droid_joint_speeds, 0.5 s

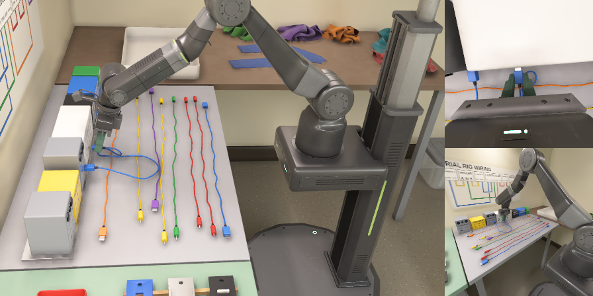R joints -7 56 66 -3 43 9, 733 14 848, 26 0 -96, 0 -100 0, 17. Torso joints 431. Base. Camera 564 1259 1689, -13 -82 -56, -99 11 6

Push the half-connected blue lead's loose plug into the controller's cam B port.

[0.01, 0.05, -0.11, 0.01, 0.06, -0.01, 1.00, 0.000, 0.000, 0.000, 0.000]
